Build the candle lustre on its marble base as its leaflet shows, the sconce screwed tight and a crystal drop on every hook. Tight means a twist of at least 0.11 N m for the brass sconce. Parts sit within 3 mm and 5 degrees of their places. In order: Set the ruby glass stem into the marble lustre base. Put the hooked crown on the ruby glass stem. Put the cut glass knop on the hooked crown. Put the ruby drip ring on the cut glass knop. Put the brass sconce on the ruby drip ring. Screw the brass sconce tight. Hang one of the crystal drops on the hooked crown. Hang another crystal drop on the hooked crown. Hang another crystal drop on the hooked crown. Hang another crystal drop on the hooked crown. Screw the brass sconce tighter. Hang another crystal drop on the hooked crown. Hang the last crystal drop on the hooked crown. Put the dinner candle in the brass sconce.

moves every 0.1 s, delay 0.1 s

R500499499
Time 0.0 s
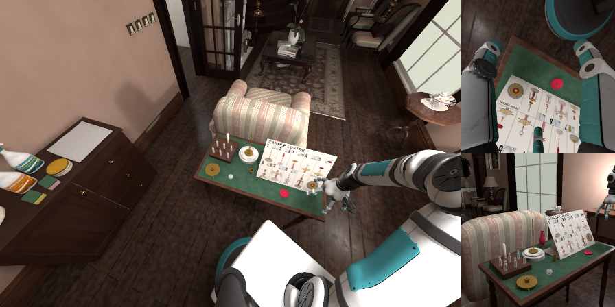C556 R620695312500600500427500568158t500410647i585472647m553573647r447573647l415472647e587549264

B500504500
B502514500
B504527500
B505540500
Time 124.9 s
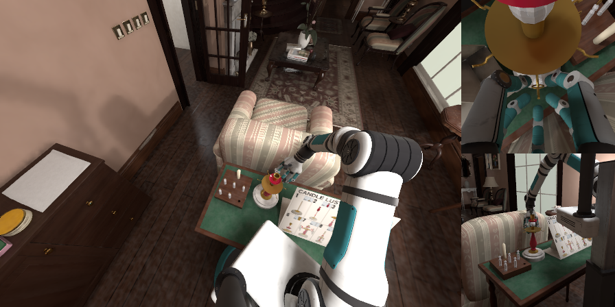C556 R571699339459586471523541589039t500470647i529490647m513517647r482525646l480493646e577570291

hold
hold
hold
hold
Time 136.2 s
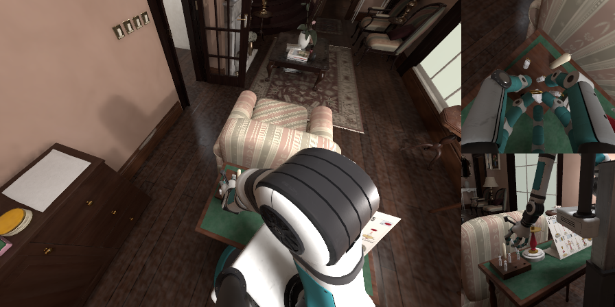C556 R503694325497582557589527465033t500470647i529490647m508510646r482525646l488496647e526547261

R506492509496482495500
R506493509496482495500
R506492510496482494500
R507493510496482494500
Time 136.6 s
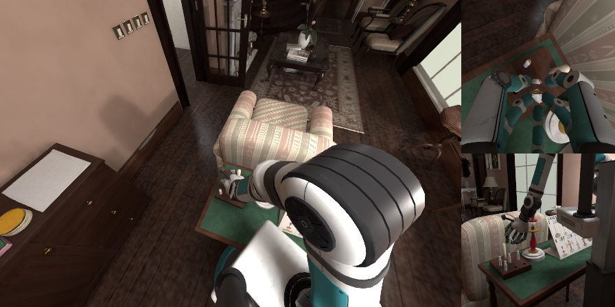C556 R505691329489586550598518489033t500470647i529490647m508510646r482525646l488496647e533544261

R507494510496482495500
R508495510496482495500
R507496511496482495500
R508497511496483495500
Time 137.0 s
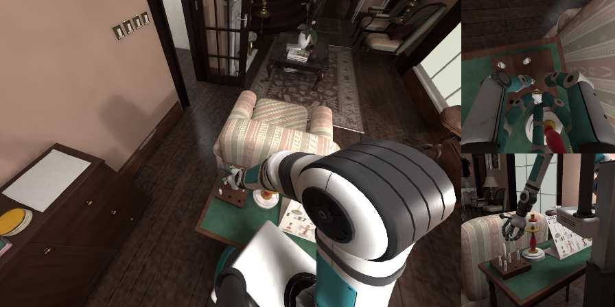C556 R507689334485590541598510515033t500470647i529490647m508510646r482525646l488496647e538543262

R508498511496483495500
R509498511496482496500
R509498511496482496500
R509498512496482496500
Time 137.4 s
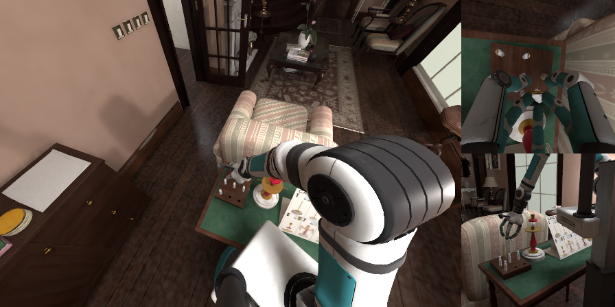C556 R510688339482593531591505541033t500470647i529490647m508510646r482525646l488496647e541545265

R509498512496482496500
R509498512496482496500
R509498513496482497500
R509499513495482497500
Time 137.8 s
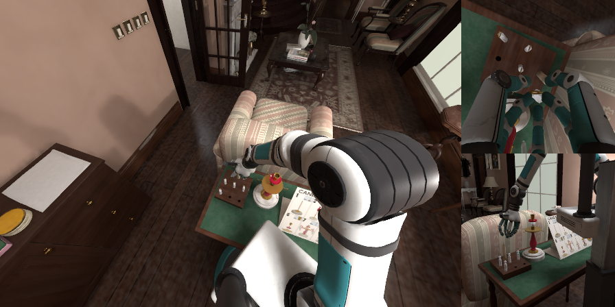C556 R514687344480596519577503564033t500470647i529490647m508510646r482525646l488496647e543547270

R509499512495481497500
R510499512496481497500
R511498511496482498500
R512498510495482498500
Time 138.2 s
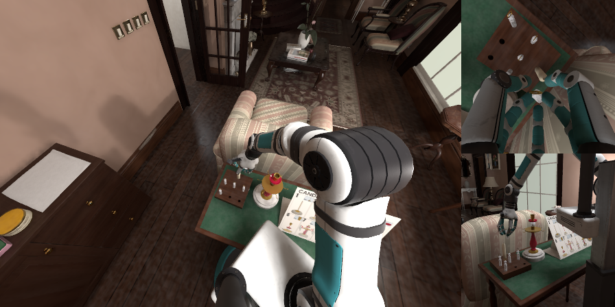C556 R518687350481598506553505585033t500470647i529490647m508510646r482525646l488496647e545553278

R512499510496481498500
R512499510496481498500
R513499508496482498500
R514500507496482499500
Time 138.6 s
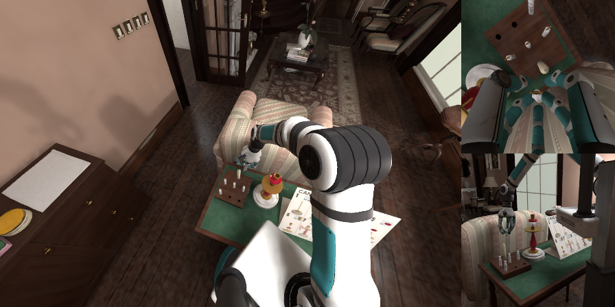C556 R523687354483598495530510595033t500470647i529490647m508510646r482525646l488496647e546557282

R514500507496481499500
R515500507495481499500
R515501506495482499500
R515501504496482499500
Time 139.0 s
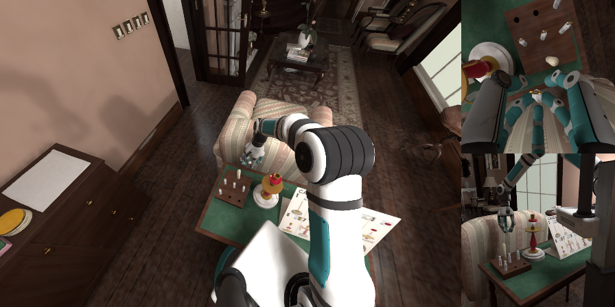C556 R529688357488598484503516599033t500470647i529490647m508510646r482525646l488496647e548563288

R516501503496481500500
R516502502495481500500
R516503500494482500500
R516504499494482500500
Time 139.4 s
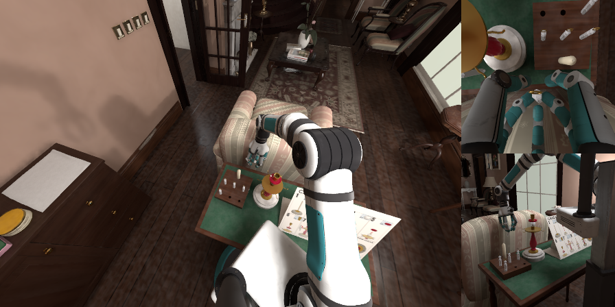C556 R536689359494597475475523594033t500470647i529490647m508510646r482525646l488496647e549569292

R516505497495482501500
R516506494495482501500
R516506491494482501500
R515508489493482502500
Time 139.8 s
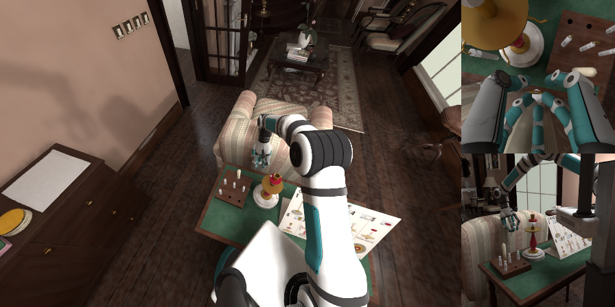C556 R544691358501594466451530582033t500470647i529490647m508510646r482525646l488496647e550574296

R513508488494483503500
R511508487494486502500
R507505490496491501500
hold
